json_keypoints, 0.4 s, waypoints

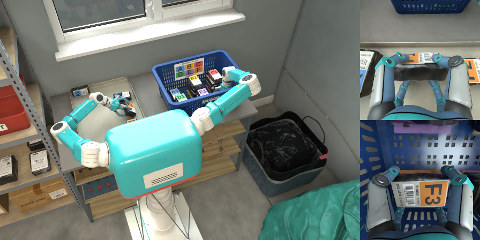R 391 -587 36, 0 9 -100, 71 -71 -6, 100, tips 0 -59 124, 60 0 123, 0 55 124, -56 0 124. L 516 26 60, -1 -73 -68, -72 -47 51, 62, tips 0 39 123, 37 0 123, 0 -36 123, -34 0 123. Base. Camera -848 212 1447, 62 -25 -75, -37 -93 0
{"right": {"points": [391.7, -597.8, 155.9, 349.1, -544.7, 40.3, 433.7, -629.4, 32.5], "thumb": [0.0, -58.8, 124.3], "index": [59.8, 0.0, 123.1], "middle": [0.0, 54.5, 123.7], "ring": [-55.6, 0.0, 123.7]}, "left": {"points": [517.1, 114.1, 142.1, 486.5, 7.3, 81.1, 545.4, 45.5, 39.4], "thumb": [0.0, 39.1, 122.6], "index": [37.1, 0.0, 122.9], "middle": [0.0, -35.9, 123.0], "ring": [-34.5, 0.0, 122.8]}, "base": [0.0, 0.0, 0.000]}

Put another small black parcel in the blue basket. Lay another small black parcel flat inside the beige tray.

{"right": {"points": [391.4, -597.5, 154.0, 354.5, -549.5, 37.9, 428.4, -623.7, 31.1], "thumb": [-0.5, -56.3, 124.8], "index": [55.3, -1.5, 124.1], "middle": [-1.5, 51.5, 124.2], "ring": [-50.1, -1.5, 124.2]}, "left": {"points": [517.1, 114.3, 140.8, 491.9, 10.8, 76.1, 540.3, 42.2, 41.8], "thumb": [0.0, 35.6, 122.1], "index": [31.1, -1.0, 121.9], "middle": [0.0, -29.9, 122.0], "ring": [-28.5, -1.0, 121.8]}}
